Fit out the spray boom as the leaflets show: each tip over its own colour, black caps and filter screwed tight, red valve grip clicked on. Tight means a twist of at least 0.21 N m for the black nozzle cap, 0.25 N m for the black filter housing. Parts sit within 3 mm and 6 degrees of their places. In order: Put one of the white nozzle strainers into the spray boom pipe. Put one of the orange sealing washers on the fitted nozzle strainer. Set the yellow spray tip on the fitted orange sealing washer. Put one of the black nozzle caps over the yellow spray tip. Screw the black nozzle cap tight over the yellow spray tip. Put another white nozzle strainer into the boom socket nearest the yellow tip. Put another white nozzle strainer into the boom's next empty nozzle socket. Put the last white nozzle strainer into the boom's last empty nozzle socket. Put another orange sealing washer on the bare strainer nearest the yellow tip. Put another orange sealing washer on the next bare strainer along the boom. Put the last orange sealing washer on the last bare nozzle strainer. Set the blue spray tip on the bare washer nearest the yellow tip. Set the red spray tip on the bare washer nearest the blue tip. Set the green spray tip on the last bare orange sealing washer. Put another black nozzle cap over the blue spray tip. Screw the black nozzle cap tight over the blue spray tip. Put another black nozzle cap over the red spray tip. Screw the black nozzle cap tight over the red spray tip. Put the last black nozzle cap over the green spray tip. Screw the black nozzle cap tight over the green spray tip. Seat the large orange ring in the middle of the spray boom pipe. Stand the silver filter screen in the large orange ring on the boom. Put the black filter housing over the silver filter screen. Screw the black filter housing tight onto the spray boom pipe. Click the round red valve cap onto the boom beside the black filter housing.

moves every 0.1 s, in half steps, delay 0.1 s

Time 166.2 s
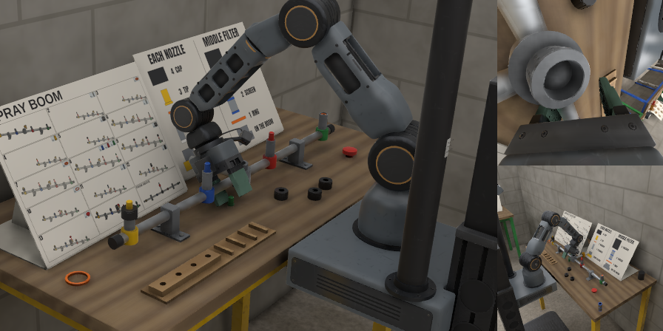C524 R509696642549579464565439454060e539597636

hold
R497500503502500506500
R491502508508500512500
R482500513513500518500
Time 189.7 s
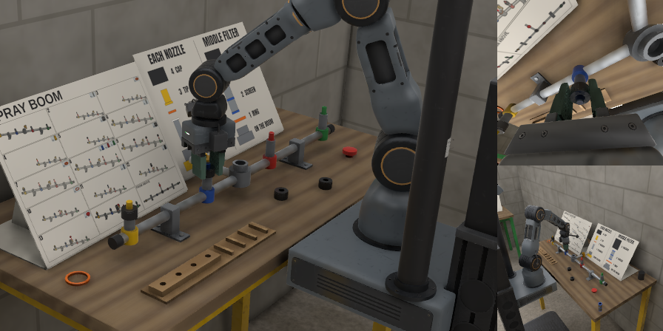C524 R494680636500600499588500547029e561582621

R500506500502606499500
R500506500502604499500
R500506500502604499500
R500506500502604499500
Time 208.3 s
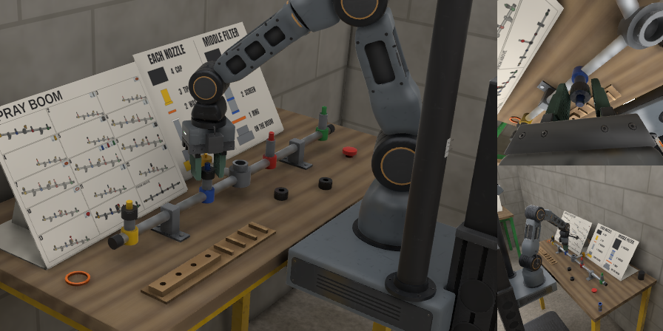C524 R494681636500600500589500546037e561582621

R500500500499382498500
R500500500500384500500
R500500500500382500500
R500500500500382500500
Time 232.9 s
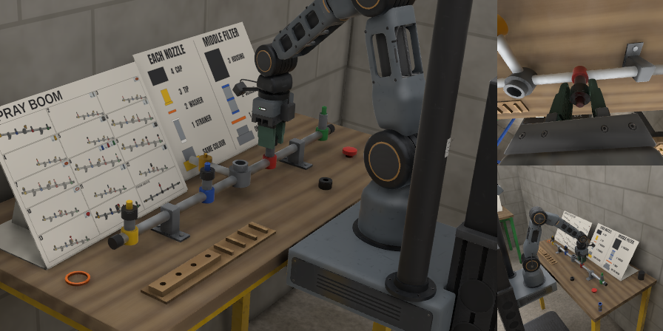C524 R528681683500600500561500579029e572581633

R498498501502618499500
R498498501502618499500
R498498501502618499500
R498498501502618499500
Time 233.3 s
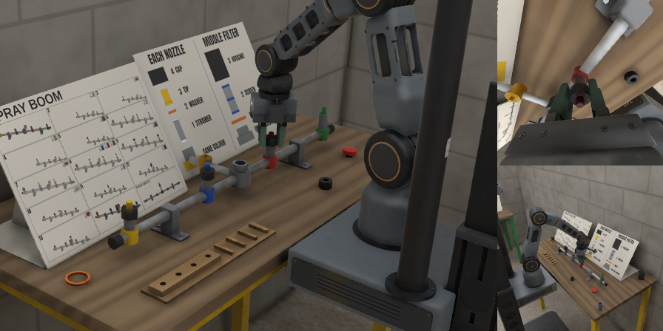C524 R528681683499600499600501503029e572581633

R500498500502616496500
R500498500502618496500
R500498500500618497500
R500498500500618497500
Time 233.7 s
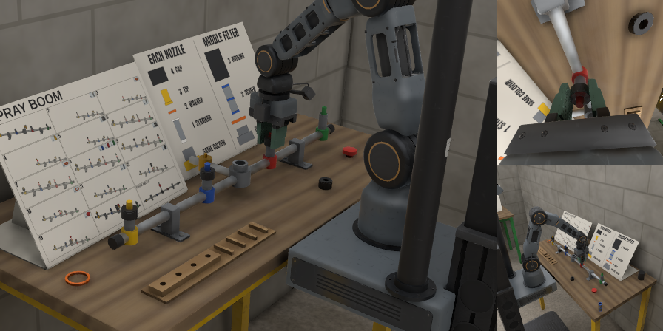C524 R528681683499600500566501425029e572581632

R500498500500618497500
R500498500499618498500
R500498500499618498500
R500498500499610498500
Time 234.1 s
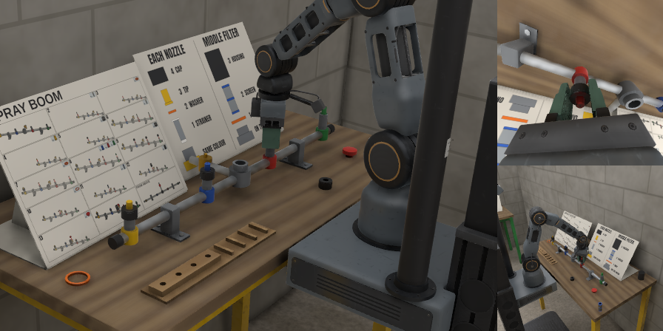C524 R528681683500600500484500401029e572581632

R500498500500570500500
R500498500500526500500
hold
hold
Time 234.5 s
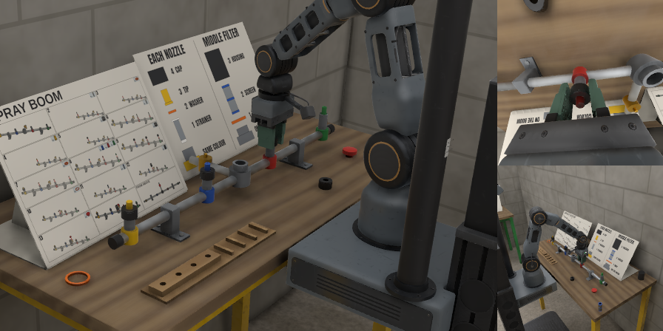C524 R528681683500600500444500417029e572581633

hold
hold
hold
R500496500
hold
hold
R500496500500500500510
R500496500500500500508
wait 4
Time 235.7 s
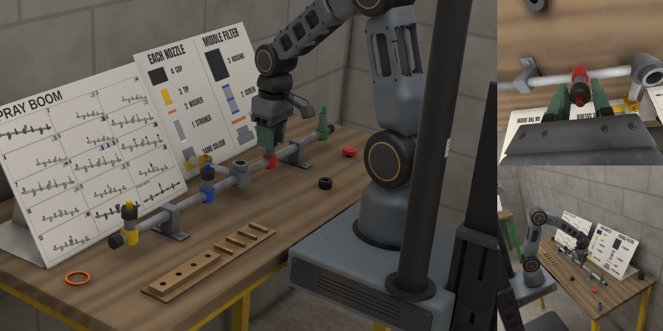C524 R528681683500600500444500417037e572581632

R500500500499474498500
R500500500499426498500
R500502500500394500500
R500500500498384501500
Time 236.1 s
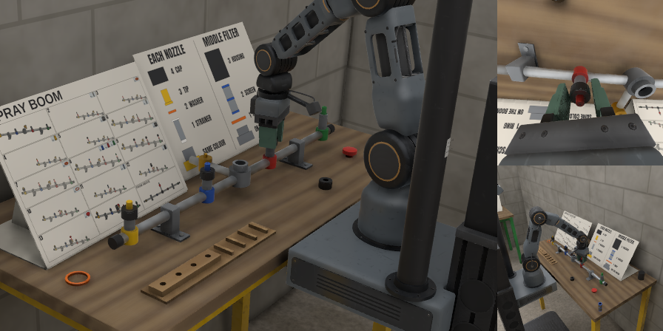C524 R527681683500600500477500403037e572581632

R500500500498382501500
R501500502498382501500
R500500500500382500500
R500500500500380500500
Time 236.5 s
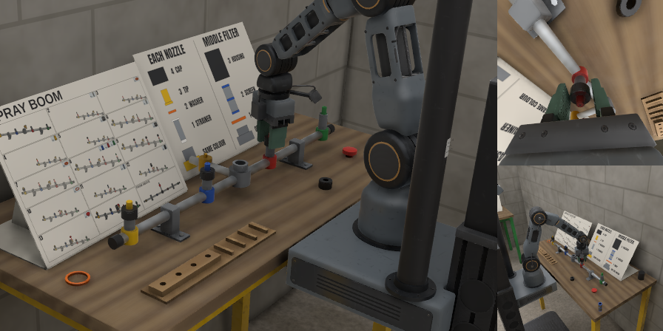C524 R528681683500600500560500420037e572581632

R500500500498380501500
R500500500498382501500
R498500501500384500500
R498500501500382500500
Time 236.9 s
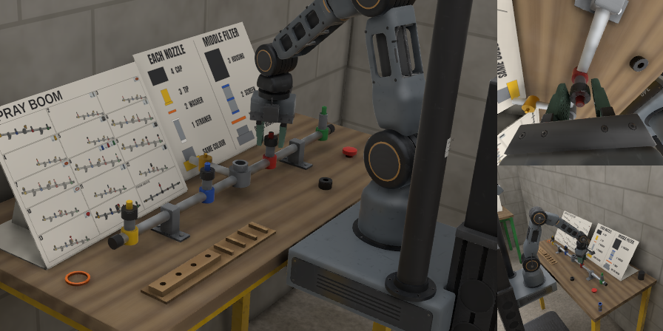C524 R528681683500600500600500497037e572581632

R500500500497382500500
R500500500497382500500
R500500500500382500500
R500500500500382500500
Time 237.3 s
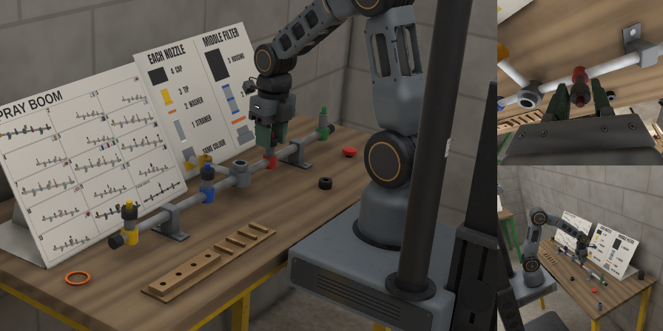C524 R527681683500600500565500576037e572581633

R500498500498382501500
R500500500498380501500
R500500500498384501500
R499500498500382500500
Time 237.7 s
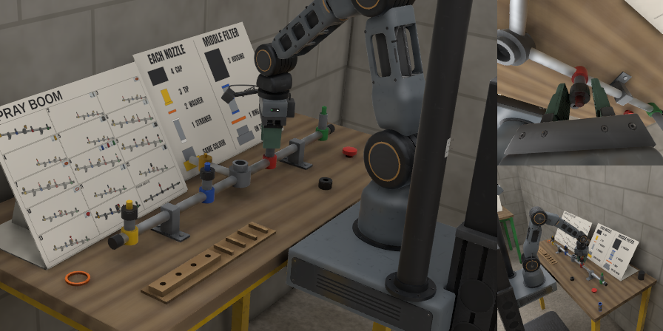C524 R527681683500600500483500598037e572581633

R500500500500382500500
R502500499498382501500
R500500500498382501500
R500500500500380500500
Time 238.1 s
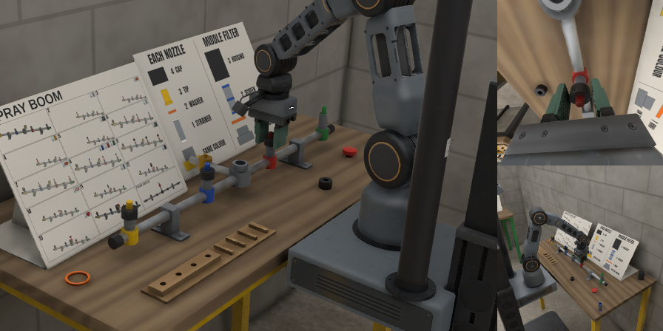C524 R527681683500600500413500550037e572581633

R500500500500380500500
R500500500498382501500
R500500500498410501500
R500500500500456500500
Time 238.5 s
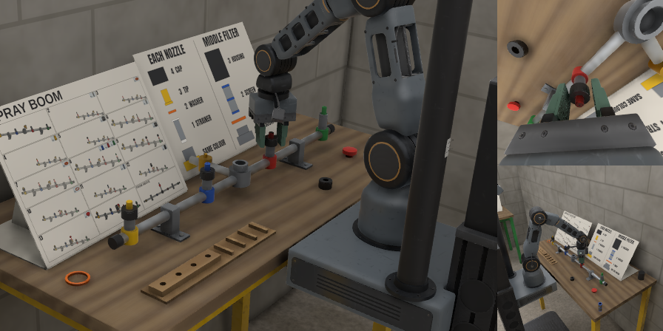C524 R527681683500600500406500466037e572581633

hold
hold
hold
hold
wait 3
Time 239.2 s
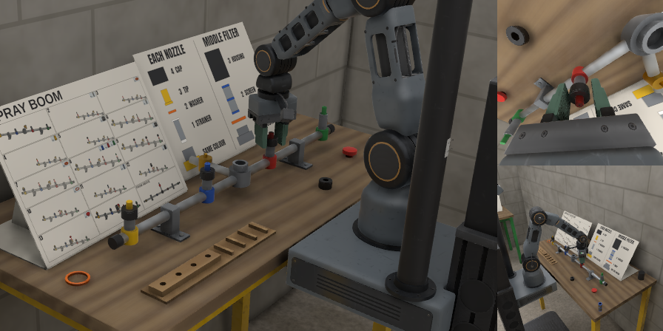C524 R527681683500600500410500456037e572581632

R501500502500500500463
hold
hold
hold
hold
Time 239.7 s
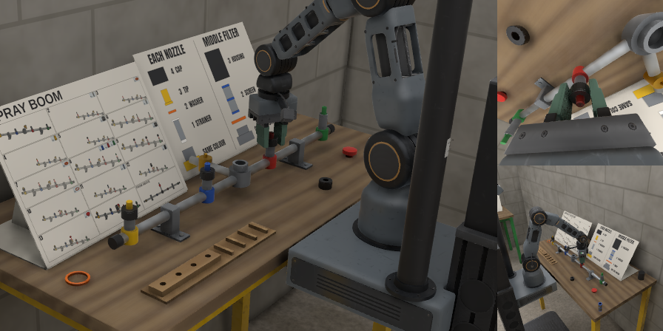C524 R528681683500600500410500456030e572581633

hold
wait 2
R499500498500548500500
R499500498500598500500
R499500498500618500500
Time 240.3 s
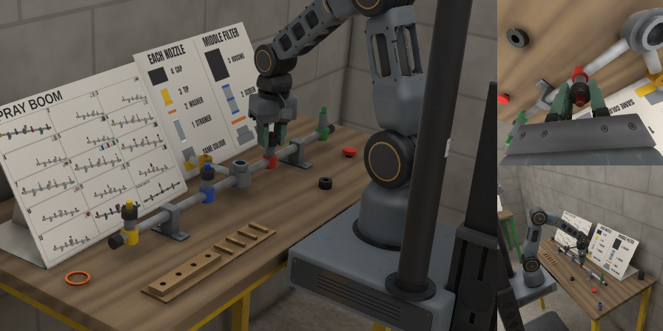C524 R528681683500600500405500468029e572581633

R499500498502620499500
R499500498502620499500
R499500498502618499500
R499500498502618499500
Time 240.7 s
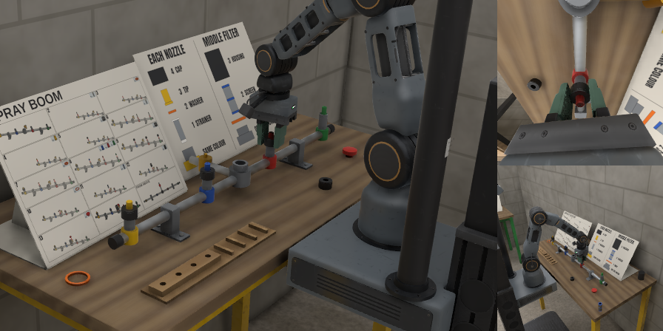C524 R528681683500600500415500553029e572581633

R497500500502618499500
R497500500502620499500
R497500500502618499500
R497500500502618499500
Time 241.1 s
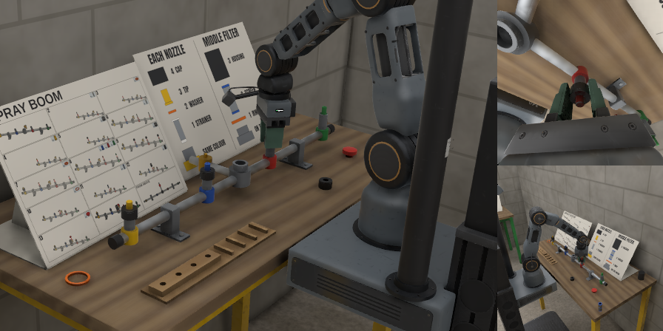C524 R528681683499600500488500599029e572581633

R498500501502618499500
R498500501502620499500
R498500501500620497500
R498500501500620497500
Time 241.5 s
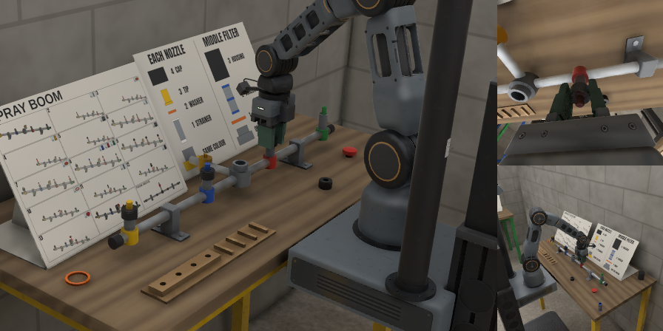C524 R528681683499600500568501573029e572581633

R498500501500618497500
R498500501502620496500
R498500501502620496500
R500500503502618499500
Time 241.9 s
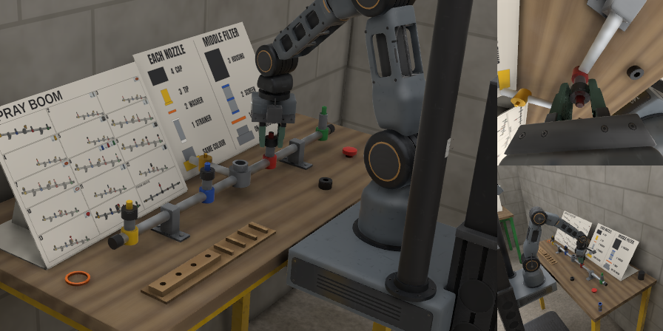C524 R528681683499600500600501492029e572581633

R500500503502620499500
R501500502500620497500
R501500502500620497500
R501500502500618497500
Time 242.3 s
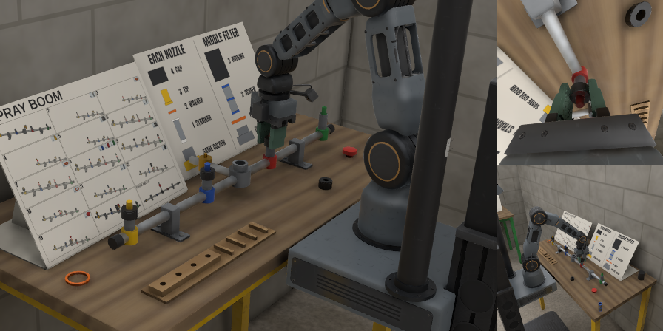C524 R527681683499600500557500418029e572581633

R500500500500616497500
R500500500500620497500
R500500500500610497500
R502500499500568497500
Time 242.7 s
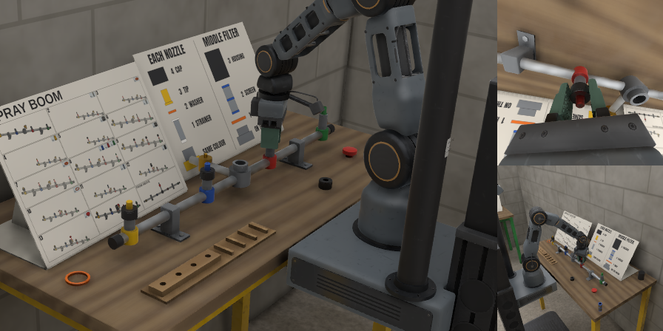C524 R527681683499600500472500404029e572581633

R502500499499526498500
hold
hold
R502500499499500498510
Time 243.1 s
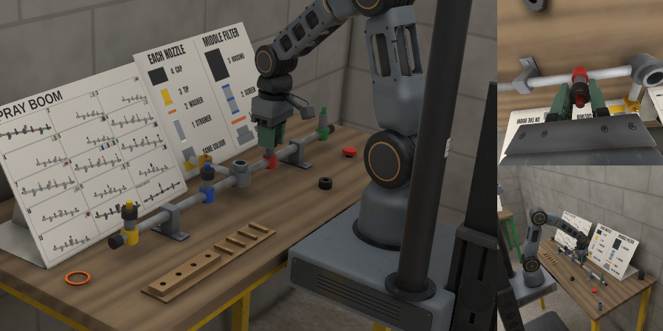C524 R527681683499600500444500417029e572581633

R502500499499500498508
hold
hold
R498500501500492500500
R498500501500452500500
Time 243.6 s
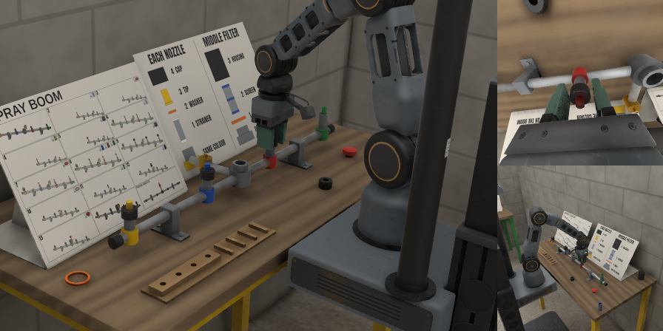C524 R528681683500600500444500417039e572581633

R500500500500410500500
R500500500500390500500
R501500502498384501500
R501500502498386501500
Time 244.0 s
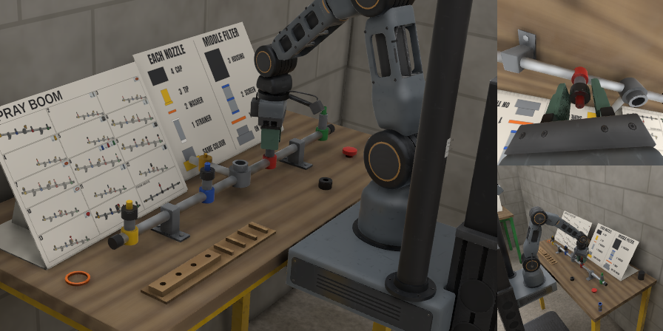C524 R528681683500600500497500400037e572581633

R500500500498386501500
R500500500500386500500
R498500501500384500500
R498500501498386501500
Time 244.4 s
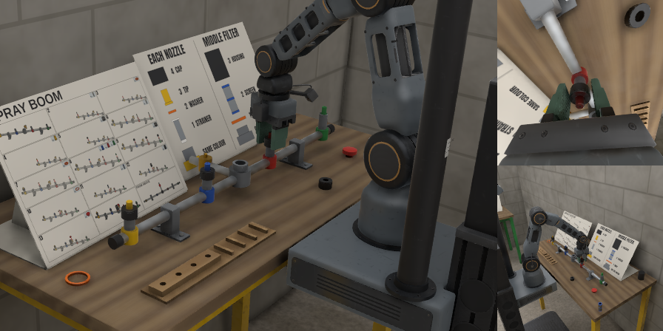C524 R528682683500600500573500432037e572581633

R500500500498386501500
R500500500500386500500
R500500500500384500500
R500500500499384498500
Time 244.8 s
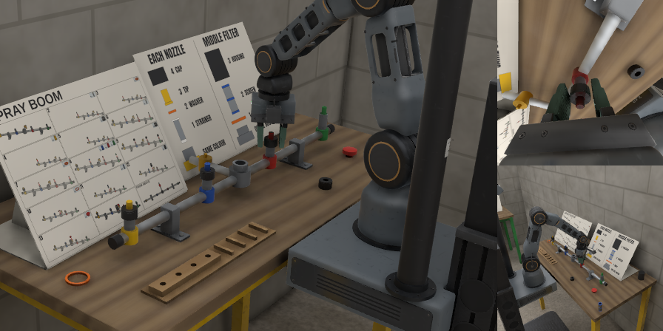C524 R528682683500600500599500511037e572581633

R500500500497386500500
R500500500498386501500
R500500500498386501500
R500498500500386500500
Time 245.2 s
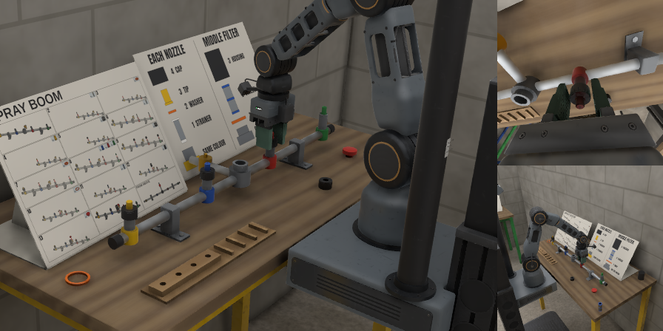C524 R527682683500600500557500582037e572581633

R499500498500386500500
R499500498498386501500
R500500500498386501500
R501500502500386500500
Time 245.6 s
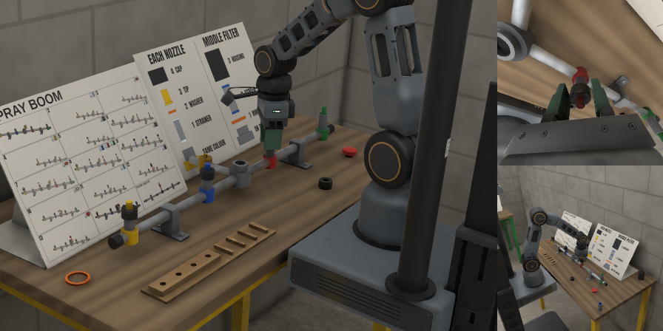C524 R527681683500600500475500597037e572581633

R500500500500394500500
R500500500500432500500
R500500500500476500500
hold
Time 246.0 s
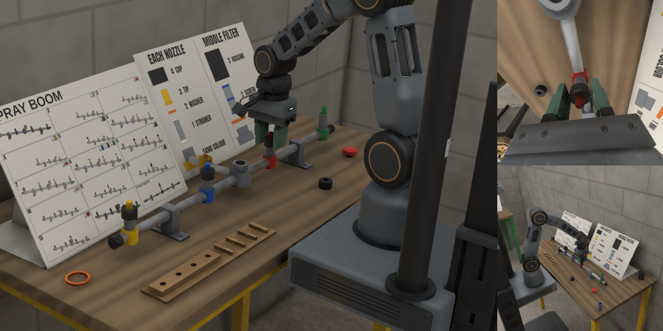C524 R527682683500600500418500557037e572581633

hold
R500500500500500500463
hold
hold
hold
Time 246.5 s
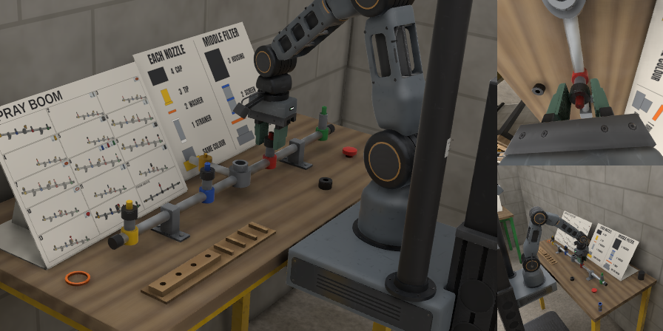C524 R527682683500600500417500555031e572581633

hold
hold
R498500501500546500500
R498500501500592500500
R498500501501608502500
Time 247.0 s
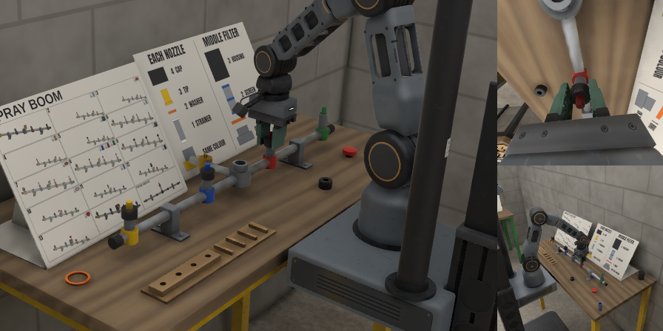C524 R527682683500600500425500566029e572581633

R498500501502608499500
R498500501502608499500
R498500501502608499500
R498500501502610499500
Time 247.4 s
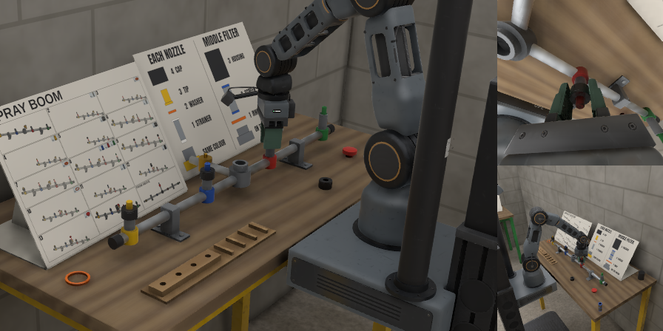C524 R527682683500600499495501600029e572581633

R498500501502608499500
R498500501503608497500
R498500501503608497500
R498500501503608497500
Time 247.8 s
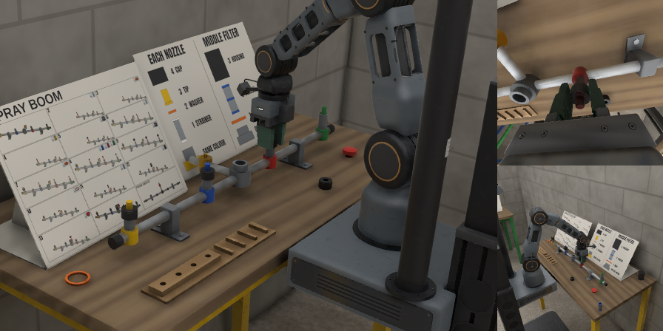C524 R527682683499600499570501572029e572581633

R498500501503610497500
R500500500502608496500
R500500500502608496500
R500500500502608496500
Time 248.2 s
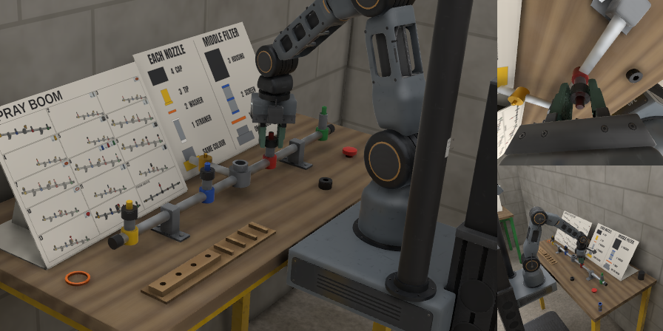C524 R528682683499600500600501498029e572581633

R500500500500608497500
R500500500500608497500
R500500500500610497500
R500500500500610497500
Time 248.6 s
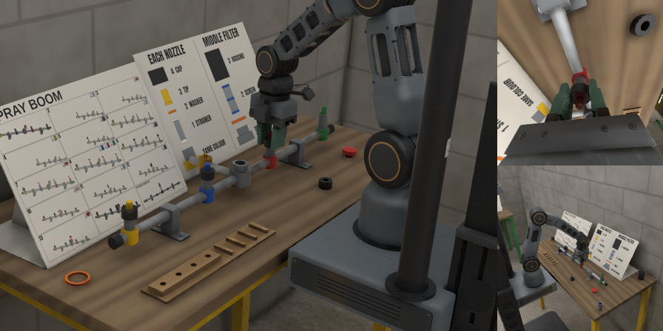C524 R528682683499600500568501427029e572581633

R500500500499604496500
R498500501499566498500
R500500500500526500500
hold
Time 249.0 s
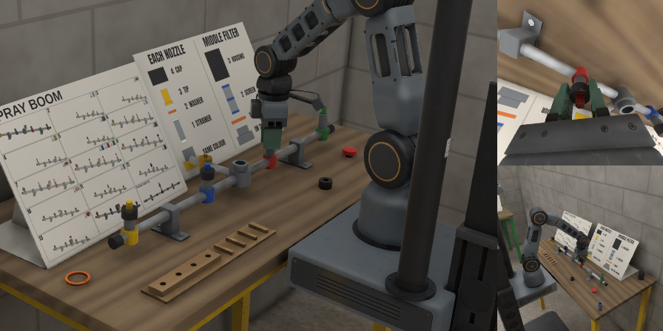C524 R527682683500600500509500400028e572581633

hold
R501500502500504500510
R501500502500504500509
hold
hold
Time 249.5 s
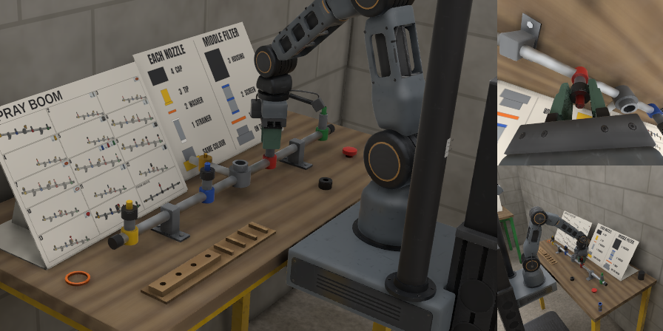C524 R527682683500600500507500400028e572581633

R500500500
hold
hold
hold
R500474500500500500511
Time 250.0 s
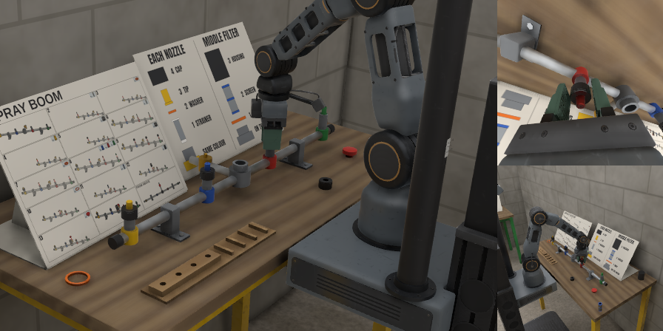C524 R528682683500600500505500400037e572581633

R502450499
R509436498500494500500
R517440496500484500500
R520460496500464500500
